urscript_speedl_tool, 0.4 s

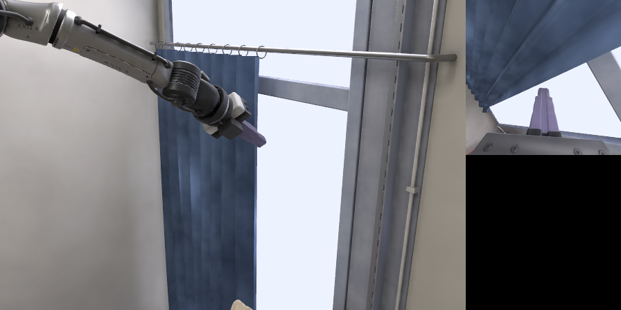R 52 212 820, 56 55 61, 78 -59 -19, 0. Camera 1334, 0 28 96, 100 0 0

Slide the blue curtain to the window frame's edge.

speedl(in_tool([-0.004, 0.002, -0.040, 0.00, 0.00, 0.00]), a=5)
rq_move(255)
